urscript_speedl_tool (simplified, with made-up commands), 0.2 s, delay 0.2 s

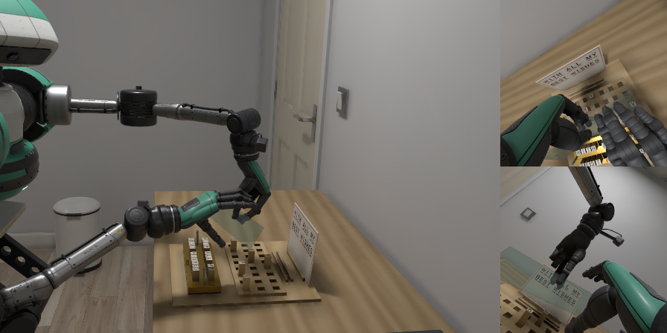R -16 430 1122, 77 56 30, 53 -83 19, 94, tips 15 -8 124, 21 98 127, 4 103 125, -12 103 122, -28 102 103. L -5 436 1181, -46 87 -19, -80 -50 -32, 2, tips 15 -37 124, 23 -54 126, 6 -54 125, -10 -42 56, -22 -42 51. Base. Camera 579, 1 26 97, 100 -4 0

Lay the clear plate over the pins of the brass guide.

right: speedl(in_tool([0.000, -0.003, 0.013, 0.00, 0.00, 0.00]), a=5)
right: rq_move(6)
right: set_thumb([0.000, 0.000, 0.000])
right: set_index([0.000, 0.000, 0.000])
right: set_middle([0.000, 0.000, 0.000])
right: set_ring([0.000, 0.000, 0.000])
right: set_little([0.000, 0.000, 0.000])
left: speedl(in_tool([0.000, 0.000, 0.000, 0.00, 0.00, 0.00]), a=5)
left: rq_move(255)
left: set_thumb([0.000, 0.000, 0.000])
left: set_index([0.000, 0.000, 0.000])
left: set_middle([0.000, 0.000, 0.000])
left: set_ring([0.000, 0.000, 0.000])
left: set_little([0.000, 0.000, 0.000])
set_base([0.000, 0.000, 0.00])
